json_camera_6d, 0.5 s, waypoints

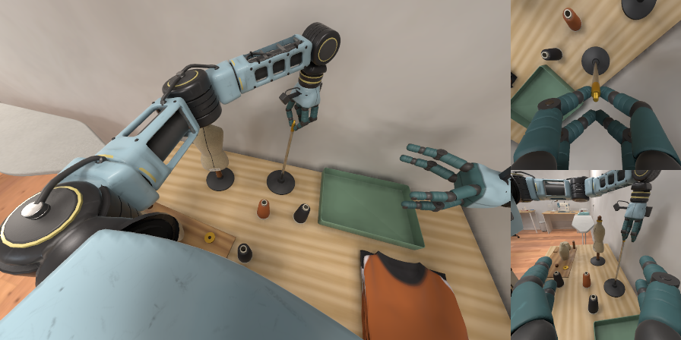R 339 11 369, -89 -20 42, 41 -76 51, 112, tips 19 -66 131, 19 66 131, -19 66 131, -19 -66 131. L 143 -156 564, 0 58 82, -51 -70 50, 5, tips 18 11 131, 19 -11 131, -19 -5 130, -19 5 130. Base. Head 29 54. Camera 732, 0 -58 -81
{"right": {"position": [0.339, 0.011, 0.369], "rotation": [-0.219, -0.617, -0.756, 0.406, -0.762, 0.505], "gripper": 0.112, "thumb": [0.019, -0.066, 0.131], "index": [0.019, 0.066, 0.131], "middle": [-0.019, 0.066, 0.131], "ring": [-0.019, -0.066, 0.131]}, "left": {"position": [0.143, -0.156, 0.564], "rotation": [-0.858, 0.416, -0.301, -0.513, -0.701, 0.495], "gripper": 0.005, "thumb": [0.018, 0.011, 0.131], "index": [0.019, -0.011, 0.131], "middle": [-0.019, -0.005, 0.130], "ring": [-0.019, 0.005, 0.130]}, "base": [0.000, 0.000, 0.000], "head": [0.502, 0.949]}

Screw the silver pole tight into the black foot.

{"right": {"position": [0.339, 0.011, 0.369], "rotation": [-0.220, -0.616, -0.756, 0.406, -0.763, 0.503], "gripper": 0.112, "thumb": [0.019, -0.066, 0.131], "index": [0.019, 0.066, 0.131], "middle": [-0.019, 0.066, 0.131], "ring": [-0.019, -0.066, 0.131]}, "left": {"position": [0.140, -0.138, 0.551], "rotation": [-0.758, -0.534, 0.374, 0.652, -0.621, 0.435], "gripper": 0.000, "thumb": [0.018, -0.004, 0.124], "index": [0.019, 0.013, 0.117], "middle": [-0.019, 0.014, 0.118], "ring": [-0.019, -0.015, 0.118]}, "base": [0.000, 0.000, 0.000], "head": [0.503, 0.949]}
